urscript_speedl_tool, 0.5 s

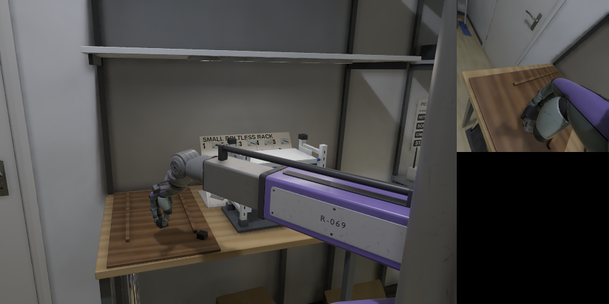R -196 444 885, 1 100 1, -70 0 71, 21, tips 15 30 121, 20 67 123, 3 66 124, -13 59 120, -28 61 107. Base. Camera 544, 0 25 97, 100 -1 0

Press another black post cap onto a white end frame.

speedl(in_tool([-0.176, -0.040, -0.154, 0.02, -0.06, 0.19]), a=5)
rq_move(238)
set_thumb([-0.002, -0.018, 0.010])
set_index([0.000, 0.009, 0.004])
set_middle([0.000, 0.006, 0.002])
set_ring([0.000, 0.000, 0.000])
set_little([0.000, 0.000, 0.000])
set_base([0.000, 0.000, 0.000])
